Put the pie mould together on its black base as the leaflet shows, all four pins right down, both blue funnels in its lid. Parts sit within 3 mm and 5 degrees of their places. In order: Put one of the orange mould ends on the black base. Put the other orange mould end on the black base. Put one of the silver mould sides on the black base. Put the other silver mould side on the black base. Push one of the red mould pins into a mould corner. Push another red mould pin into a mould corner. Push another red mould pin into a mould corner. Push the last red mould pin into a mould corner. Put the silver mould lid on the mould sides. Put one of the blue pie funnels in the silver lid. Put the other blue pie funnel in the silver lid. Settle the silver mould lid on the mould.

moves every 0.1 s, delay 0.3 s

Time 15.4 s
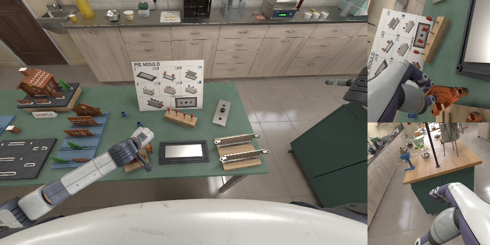C555 R628572332522560577596503471096t515488623i521606624m504606625r487607622l472604602e636521237 L454656330473590533437509423000t515462624i524449626m507447625r490457556l478458551e384610247 E497555

L513501496500520500500
L514501496500520500500
L514501496500520499500
L514502496500520499500
L515502496500520500500
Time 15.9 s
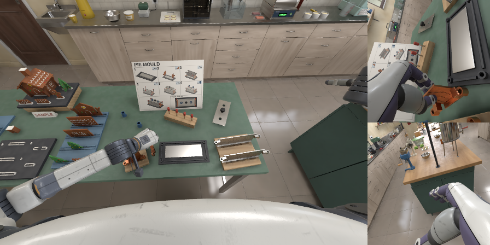C555 R628572332522560577596503471096t515488623i521606624m504606625r487607622l472604602e636521237 L461657328485590540415509449000t515462624i524449626m507447625r490457556l478458551e379603251 E497555

L517502496500520500500
L518502496500519500500
L518502496500518500500
L514501496500513500500
L507500498
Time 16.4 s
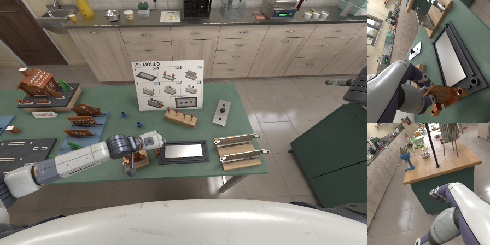C555 R628572332522560577596503471096t515488623i521606624m504606625r487607622l472604602e636521238 L469658326500590543402510481000t515462624i524449626m507447625r490457556l478458551e377595261 E497555

L502500498499502500500
hold
Lt504480492i496511495
L500500500500499500500
L500501499500497500500
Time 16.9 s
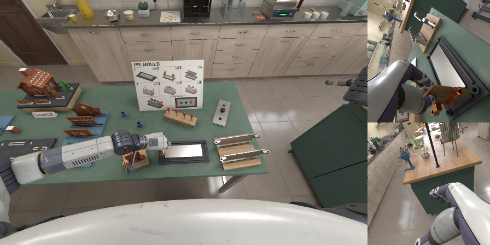C555 R628572332522560577596503471096t515488623i521606624m504606625r487607622l472604602e636521237 L475659324508590543400510499000t515462624i524449626m507447625r490457556l478458551e378592268 E497555

L501502497499494501500
L501502497499494501500
L501502498500495500500
L500505500
L500508499
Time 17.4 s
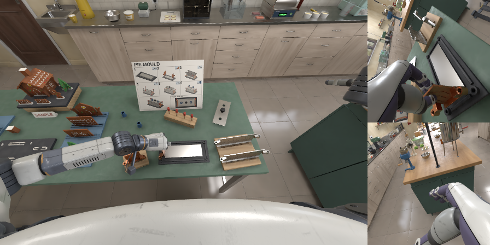C555 R628572332522560577596503471096t515488623i521606624m504606625r487607622l472604602e636521237 L474659324506591542401509496000t515462624i523448625m507447625r490457556l478458551e379593267 E497555

L500509500
L500508500
L500506500
hold
hold
